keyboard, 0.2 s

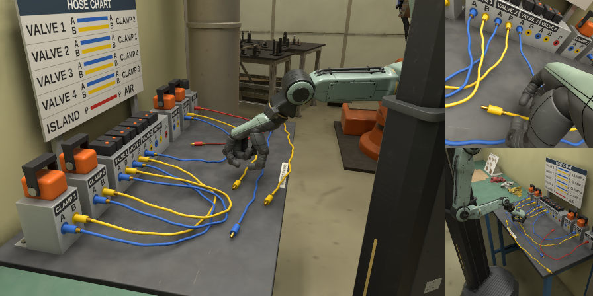R 60 426 859, -5 98 -18, -81 7 58, 11, tips 23 35 128, 24 78 130, 8 52 89, -13 48 80. Base. Camera 462, 0 39 92, 100 0 0

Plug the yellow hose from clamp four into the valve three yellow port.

> a4 f5 s6
